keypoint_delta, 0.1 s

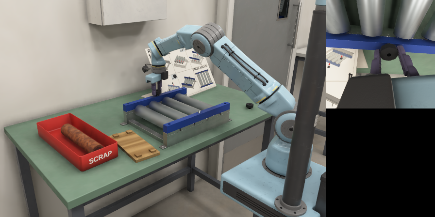R -23 478 1389, 0 100 0, -54 0 -84, 34. Base. Camera 589, 0 38 93, 100 1 0

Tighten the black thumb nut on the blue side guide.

R502498500483500473520500529 B500500500
